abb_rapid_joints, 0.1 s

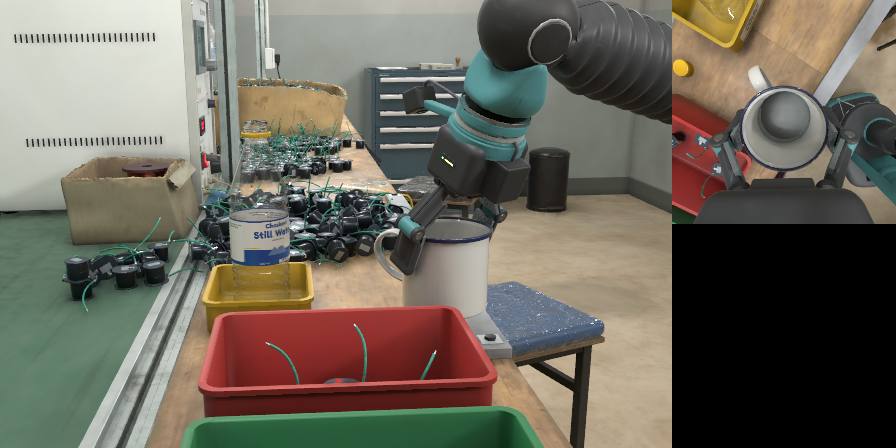R joints -65 21 53 -23 100 -109, 383 473 856, 39 -8 -92, -21 -98 0, 83. Torso joints 90. Camera 3 1049 1060, 65 -72 -24, -75 -66 -1
MoveAbsJ [-64.8,20.9,53.0,-23.2,99.5,-108.6], vmax, fine, tool0;
g_MoveTo 83.4;
Set_torso [90.4];

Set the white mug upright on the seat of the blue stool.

MoveAbsJ [-62.7,16.7,59.1,-22.9,97.4,-108.9], vmax, fine, tool0;
g_MoveTo 69.7;
